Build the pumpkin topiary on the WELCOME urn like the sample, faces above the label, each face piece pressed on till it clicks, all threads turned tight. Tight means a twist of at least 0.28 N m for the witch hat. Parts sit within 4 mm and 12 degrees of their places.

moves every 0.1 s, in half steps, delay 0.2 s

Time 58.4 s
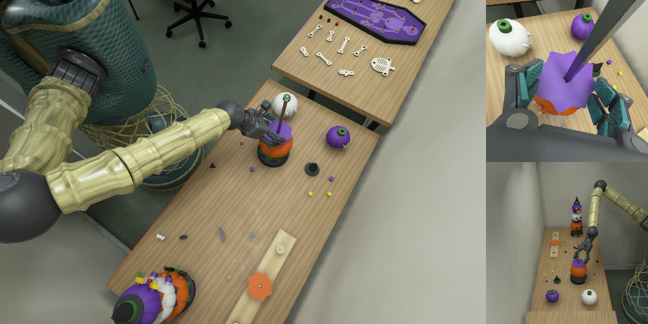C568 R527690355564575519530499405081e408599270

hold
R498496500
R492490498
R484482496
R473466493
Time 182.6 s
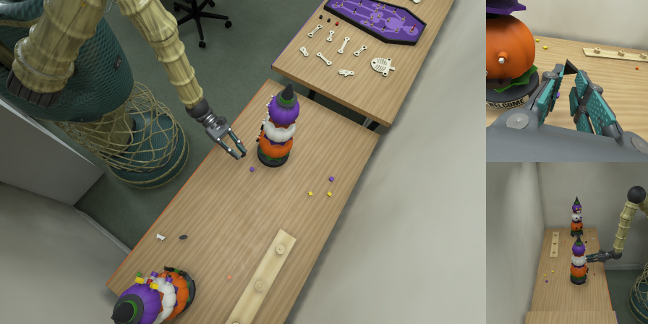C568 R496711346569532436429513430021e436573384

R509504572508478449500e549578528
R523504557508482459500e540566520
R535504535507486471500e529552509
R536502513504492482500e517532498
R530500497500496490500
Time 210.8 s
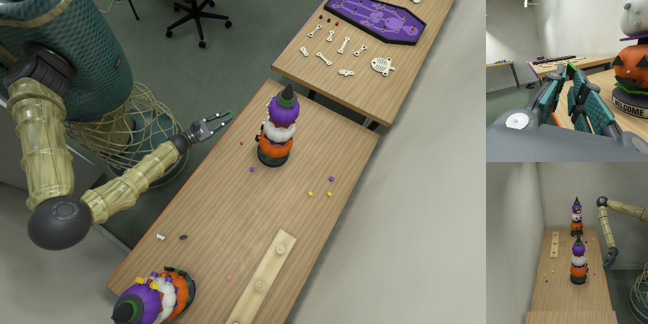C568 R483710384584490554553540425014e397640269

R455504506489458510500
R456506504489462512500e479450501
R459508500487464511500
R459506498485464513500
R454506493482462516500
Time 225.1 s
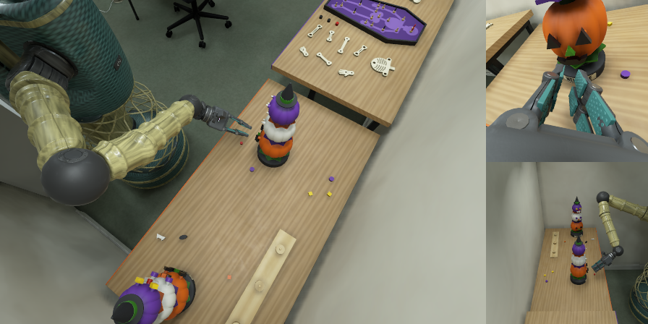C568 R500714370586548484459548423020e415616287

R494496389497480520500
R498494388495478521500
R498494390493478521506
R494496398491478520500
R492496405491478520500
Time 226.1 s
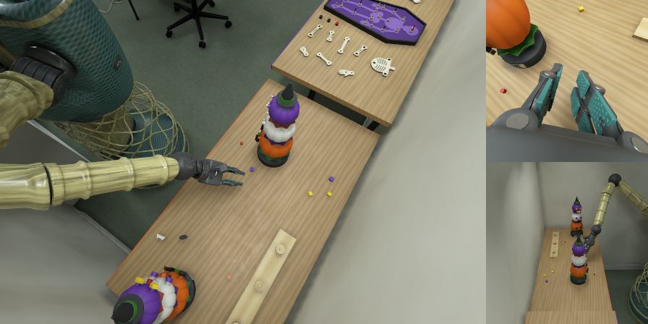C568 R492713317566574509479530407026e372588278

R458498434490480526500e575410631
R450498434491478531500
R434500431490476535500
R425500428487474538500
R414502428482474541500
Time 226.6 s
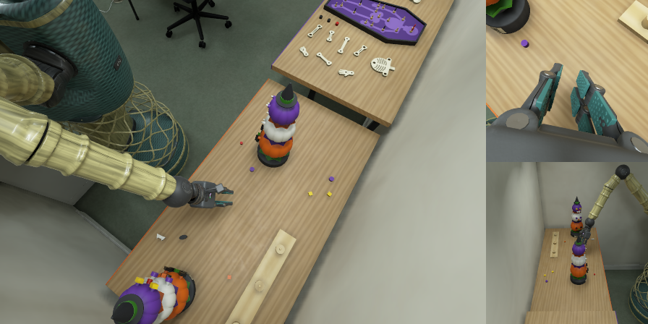C568 R481711298547587514492520402026e387562308

R408504430480474540500
R403512431481474537500
R401524431480474530500e544514531
R413542444484480525500e534522504
R432552459488486518500e529528489
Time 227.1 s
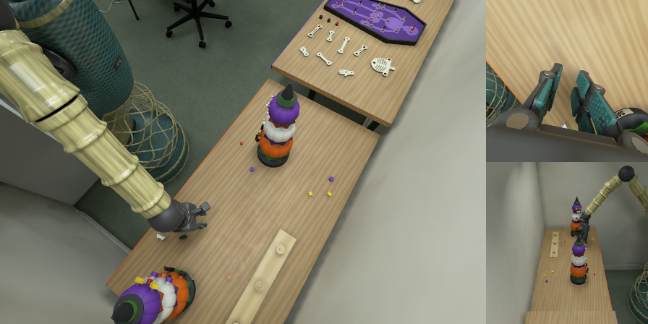C568 R458711279514599508512507401026e403558330

R460550478491492510500
R483540492495496505500
R496522499496498501500
hold
hold
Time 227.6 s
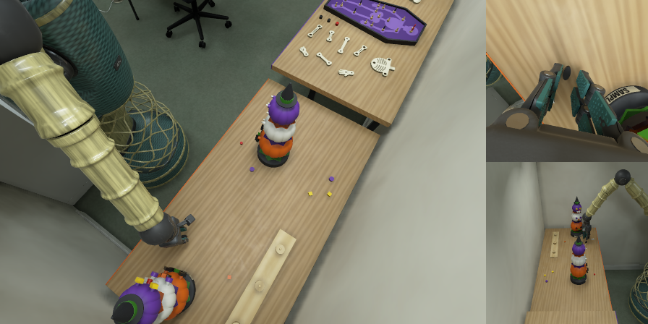C568 R443722269500600500523500403026e409564327

R500500502
hold
hold
R500510502
R500524502
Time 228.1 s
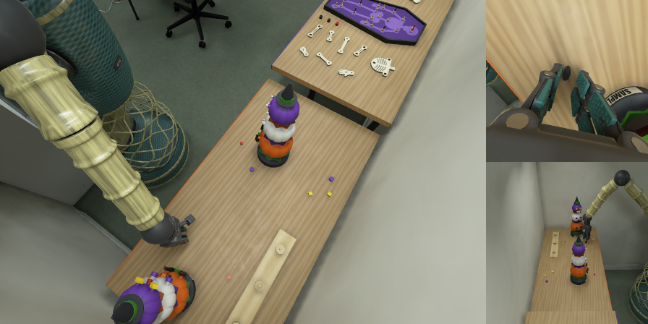C568 R443723269500600499524499403026e410565327

R500538502
R500544502
R500534500500498500500
R500518500
hold
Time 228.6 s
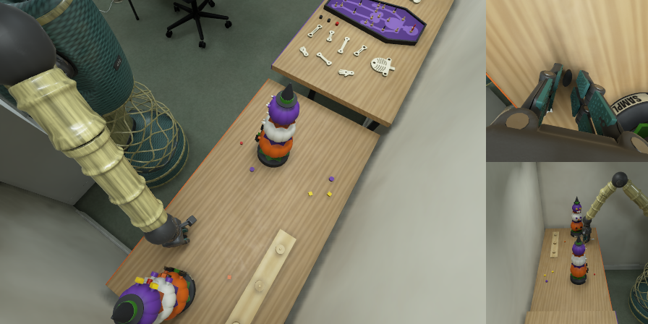C568 R443730269500600499524499403026e412569323

hold
R501498502500500500482
hold
hold
hold
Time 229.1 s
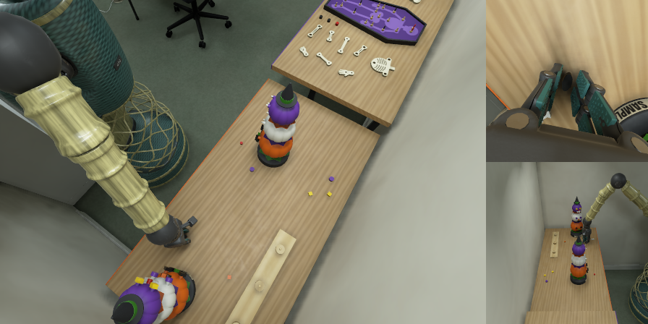C568 R443733269500600499524499403025e413571322

hold
hold
R500486500
R500470502
R508448510496500499500
R519436523491496496500
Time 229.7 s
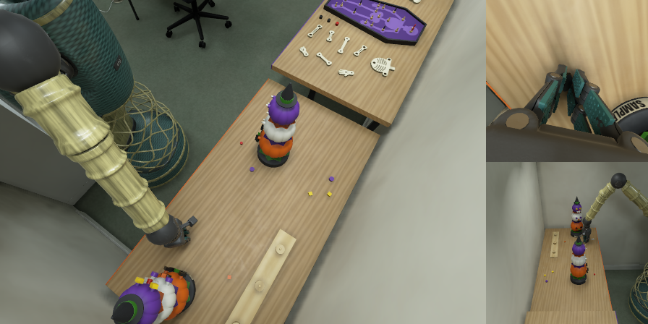C568 R443732269500600499524499403013e413570323

R542446547484492490500
R560466568477488484500
R569486574472486479500
R569496572471484476500
R564500569469482474500
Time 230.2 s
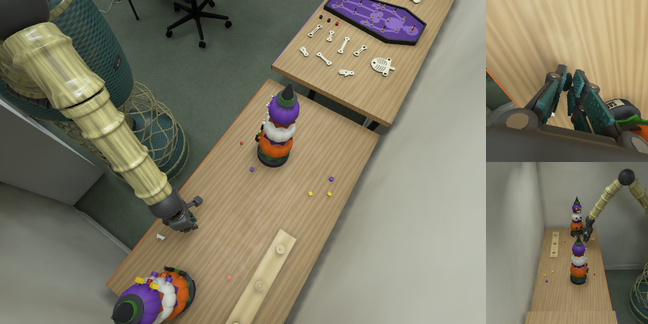C568 R453719280510598485530483406013e411560338

R562500568470482472500
R562496568468482472500e512500528
R562492566468480472500e524506539
R563486573468480472500e531510551
R560480574470482472500
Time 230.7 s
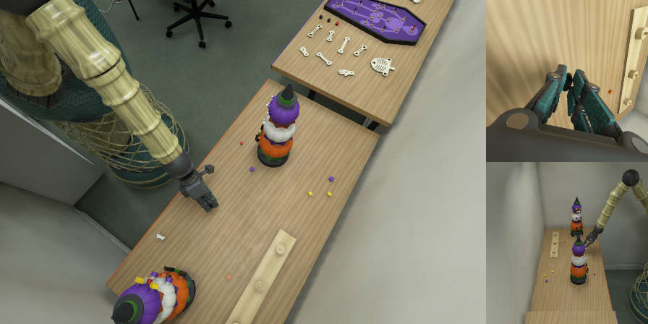C568 R469718296533587464536453420013e414558350

R555476579467482474500
R550472582467482474500e544524601
R547466587465484473500
R540464590467484474500
R533462592467484474500e525526592
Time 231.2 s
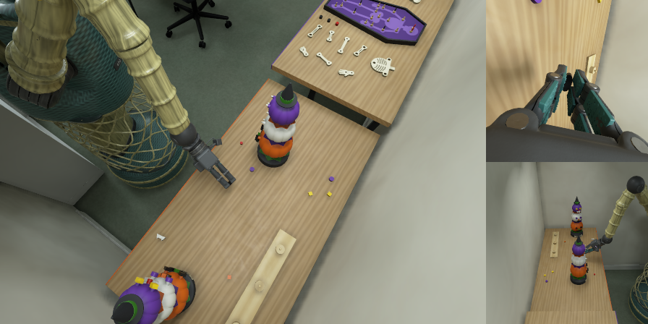C568 R486712319562559448532421448013e424562371

R527462591469486474500e515518541
R525460594471486475500e511512497
R524456596471484476500e512512495
R526452599471484476500e512512503
R529452602475484477500e511514505
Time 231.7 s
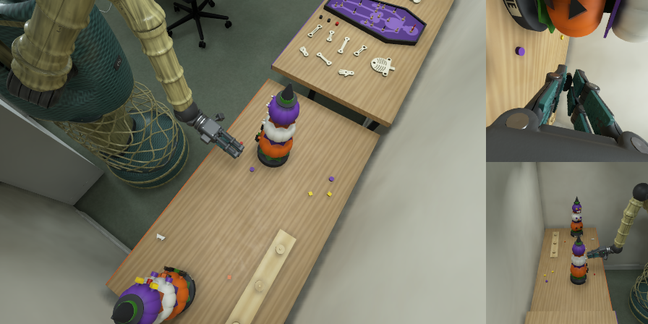C568 R494701345579527445517404477013e430567389

R538454589478486480500e508510508
R551460572481488485500e509510496
R559472537488492491500e512512466
R557486501493494494500e513512462
R543496486e510510478
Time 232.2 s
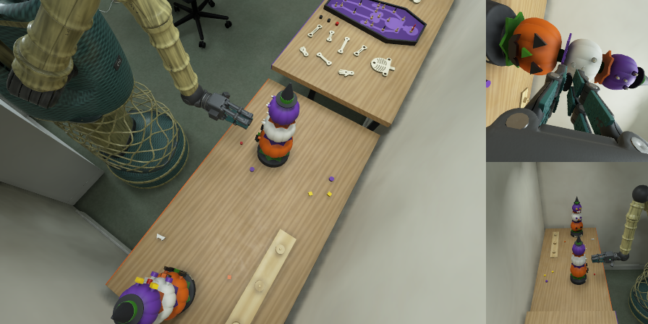C568 R503690367587504451503400498013e432569390

R526500488e505506489
R512498495e503502495
R503500497e500500498
hold
hold
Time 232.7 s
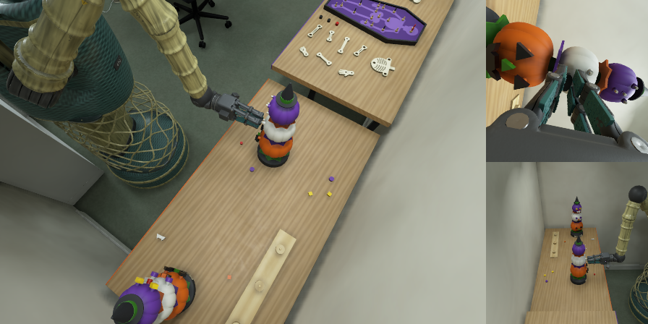C568 R513688366588500453500400501013e434571385

hold
R502500499
R505500497
R507500498
R509500496
R509500496
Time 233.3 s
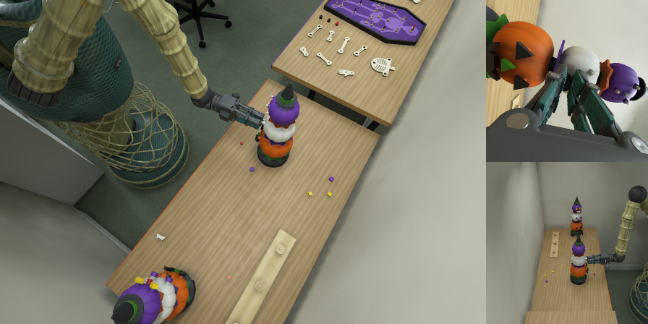C568 R513688365588500453500400501013e434571385

R509500496
R509498496
R509500496
R509500496
R500500500
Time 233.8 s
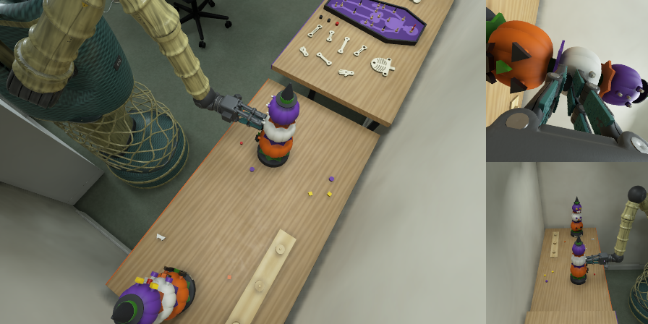C568 R515688364588500453500400501013e434572384

hold
hold
hold
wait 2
R502500500500500500510
R502500500500502500505
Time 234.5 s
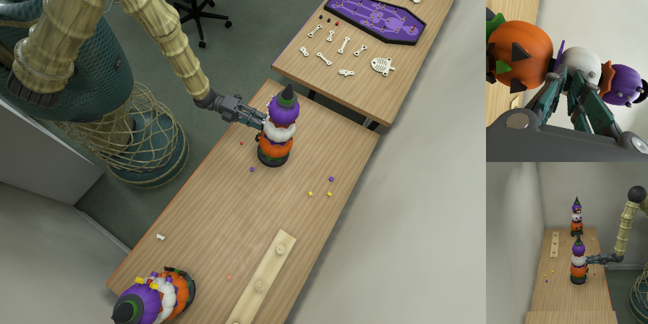C568 R515688364588500453500400501013e434572384

hold
hold
R496498501
R486498507
R474500512502502500500
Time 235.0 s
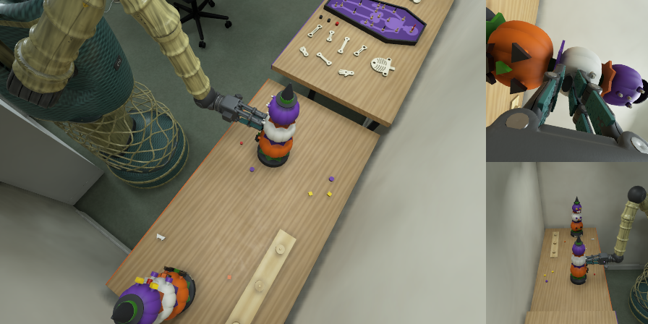C568 R515688364588500453500400501018e435572384

R459500517509508504500
R451500517519518507500
R452500503530530511500
R460502486537538515500
R463504473541540518500
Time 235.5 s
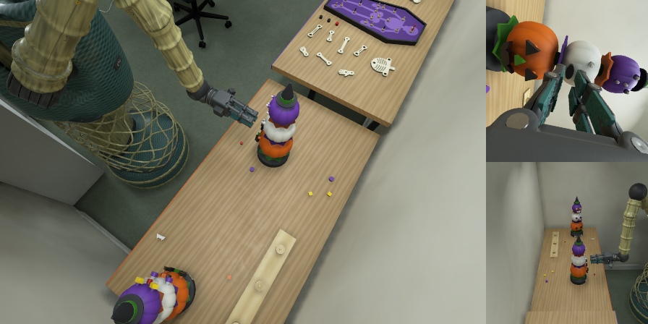C568 R506688368583508445503401491018e432568383

R466504463541540518500
R469504451543540519500
R473504442543540519500
R473506432543542519500
R476506428541540516500
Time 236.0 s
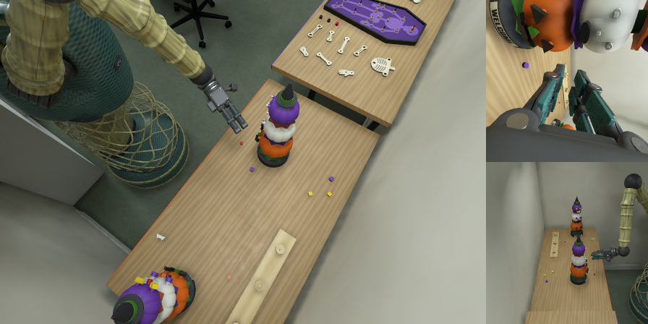C568 R496690358555544429508413452018e421560361

R481508425539540516500
R485512424539542516512
R494516431539542516500
R500518440539542518500
R507520454539542518500
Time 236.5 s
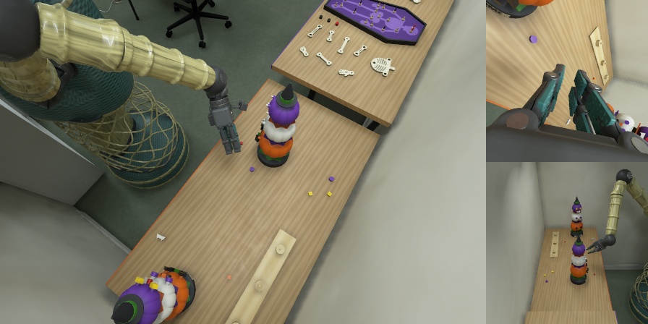C568 R491692339519576438494437422025e409562331

R512522466537542517500
R518522478537544515500
R520524486539544516500
R522524495539544516500
R526526502539544518500
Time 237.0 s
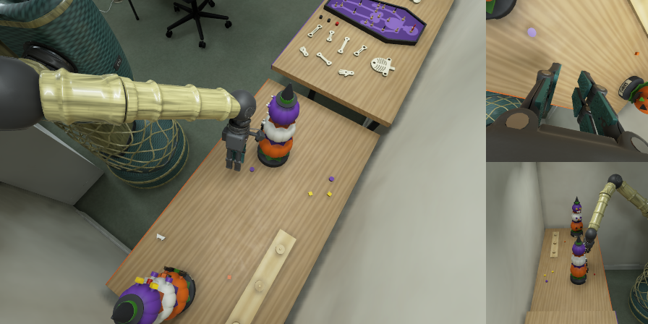C568 R493698329489593464470463412030e408577309

R530526511539544518500
R531526518539544516500
R533528524540544514500
R533536533538542513500
R530556538532534512500e524590471
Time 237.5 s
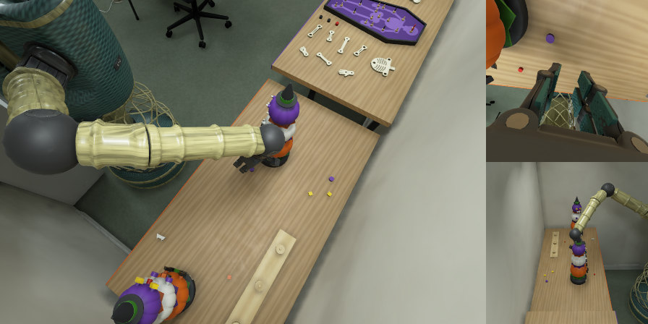C568 R501705331468594514436489424030e414596298

R525568535523524508500e519592472
R512560519514514503500e513566480
R502538509
R499516506
hold
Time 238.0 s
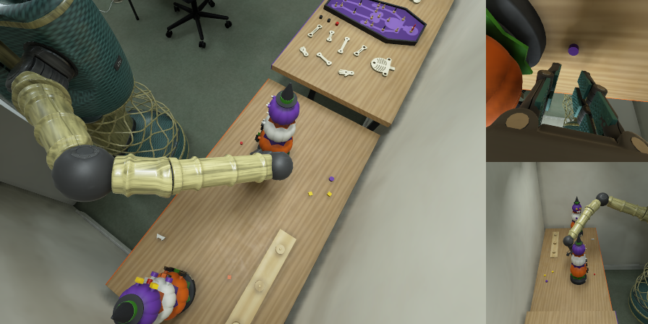C568 R507720338467585542420499440030e420618291

hold
R500498500500502500500
hold
R500498502500500500500
hold
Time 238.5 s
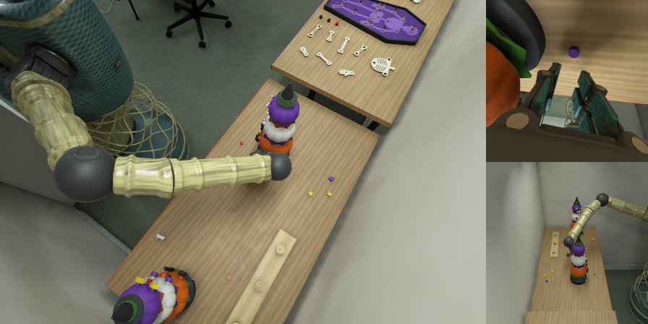C568 R507721338468585542419499441030e420619291

R500500500
R500508500
R500518502
R500532502
R500544500
R498540500
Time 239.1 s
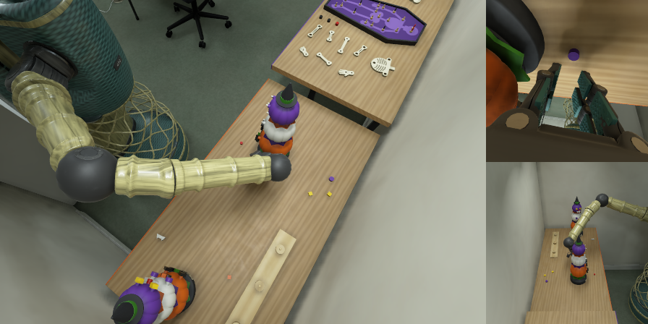C568 R507724338468585542420499441030e420620291

R500524502
R500508502
hold
R500500502500500500479
hold
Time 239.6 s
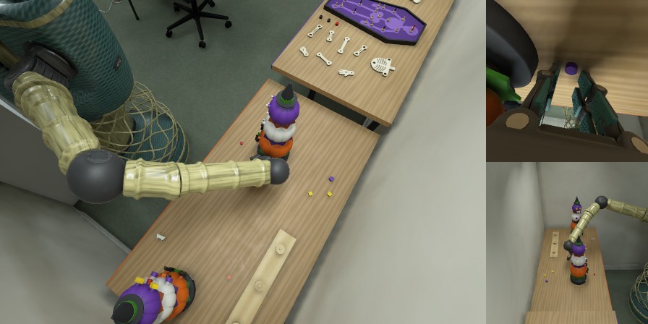C568 R507731338468585542420499441030e422624291

hold
R500498500
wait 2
R500496502
R500486502
R498470501498500500500
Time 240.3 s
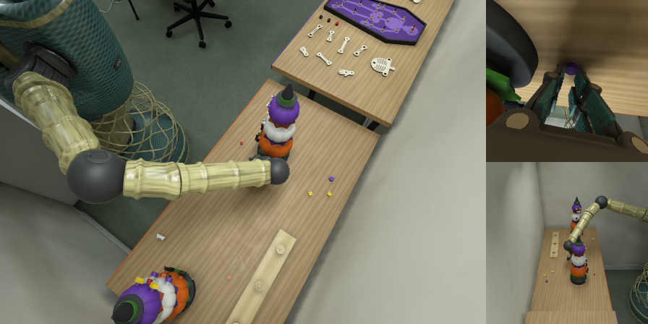C568 R507731338468585542420499441018e422624291

R494440501493498496500
R485412501486496490500
R475410502474492481500
R466426504463490475500
R468446507456488471500
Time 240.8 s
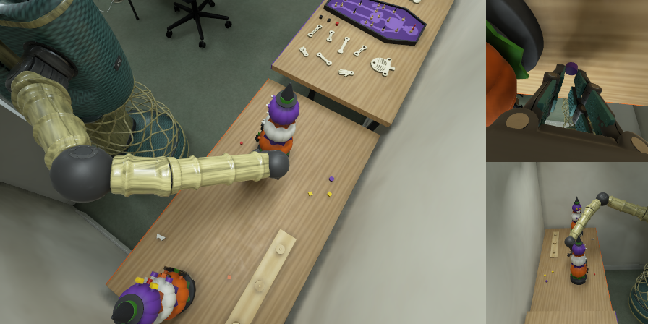C568 R506722338469587539420499440018e418615290

R471460508454488470500
R475468510452490468500
R478470513452490468500
R480472516454488470500
R483472519454488470500
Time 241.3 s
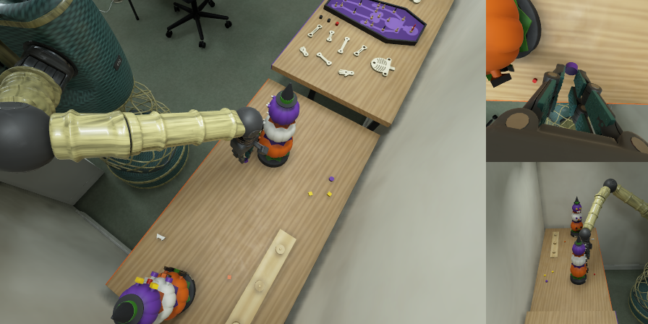C568 R498705339495600498426495433018e406586298

R487474521453490472500
R490474526453490474500
R494476532453488474500
R495476536452488476500
R497476538450488476500
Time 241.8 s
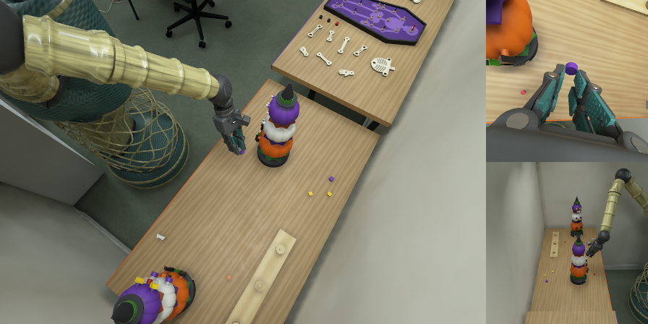C568 R494697344523587457430484430018e406561329

R498476543448488475500
R501476548448488475500
R505476548450490478500
R511476548452490478500
R522476546456490477500e544542609
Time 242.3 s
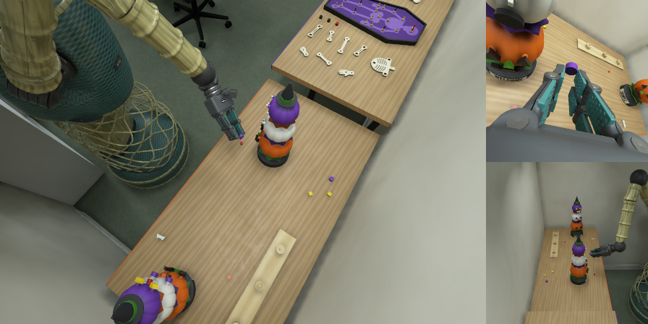C568 R493690355547552429433468433018e415554371

R537480534465492481500e546546550
R548484516475496486500e543542502
R543492500486498490500e533532475
R531496491493498496500e522520466
R516498492e511510478
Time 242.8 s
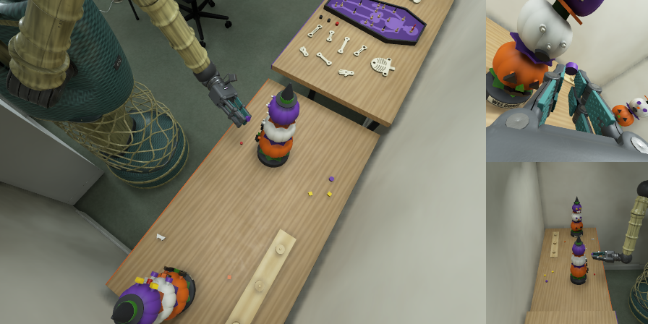C568 R501684365559515421431457441018e426563393

Re504504491
hold
hold
R501496496506496510500
R504494493511490521500
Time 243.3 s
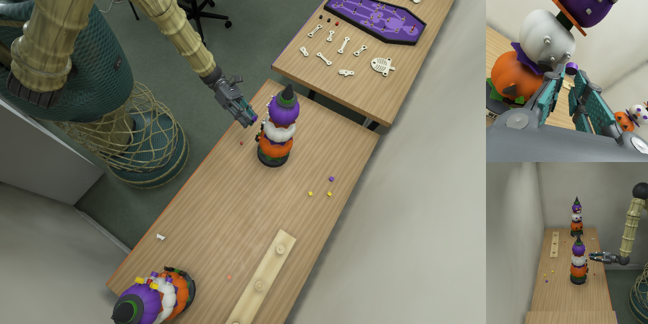C568 R505684364560511421431456442018e429566388

R507488489518482535500
R509486488523478542500
R508488492520482536500
R505492495515488522500
R504496499507492512500
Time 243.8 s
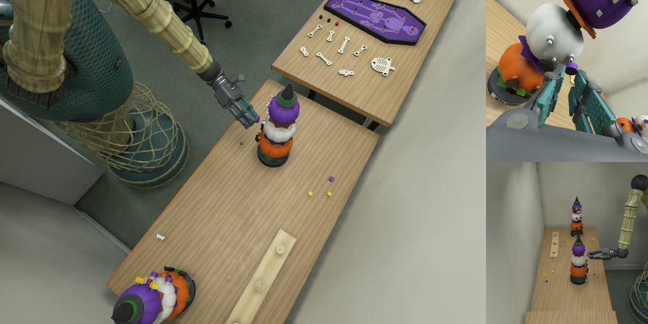C568 R507682362562535430449450430018e419557373

hold
hold
hold
hold
R502500499500502500500
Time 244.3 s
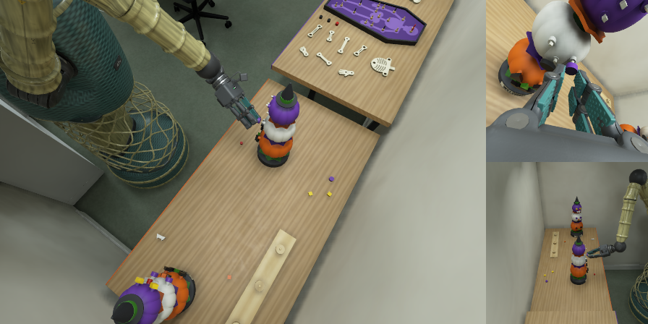C568 R507681361562546437459450423018e414554365

R505500497
R507500498
R509498496
R509498496
R509500496
